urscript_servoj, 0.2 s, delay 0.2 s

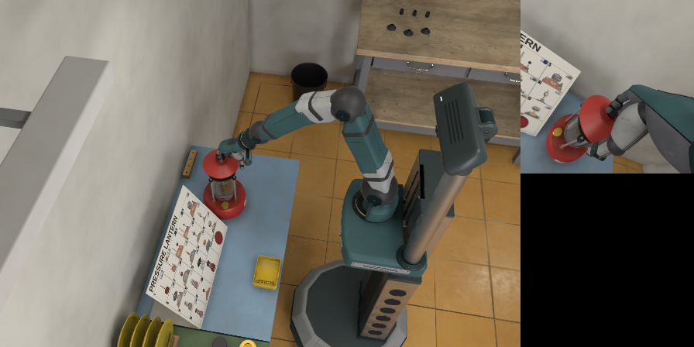R joints 15 19 120 4 0, 565 -123 324, 0 0 -100, 96 -26 0, 46, tips 15 4 124, 16 85 126, 6 44 74. Torso joints 785. Base. Camera 281 920 1763, 10 -57 -81, -99 -16 0
servoj([0.2681, 0.3365, 2.0954, 0.0648, -0.0009])
rq_move(133)
set_thumb([0.015, 0.004, 0.124])
set_index([0.016, 0.085, 0.126])
set_middle([0.006, 0.044, 0.074])
set_torso([0.785])
set_base([0.000, 0.000, 0.0000])

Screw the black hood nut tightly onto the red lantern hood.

servoj([0.2807, 0.3754, 2.0331, 0.0886, 0.0014])
rq_move(122)
set_index([0.014, 0.095, 0.124])
set_base([0.000, 0.000, 0.0001])
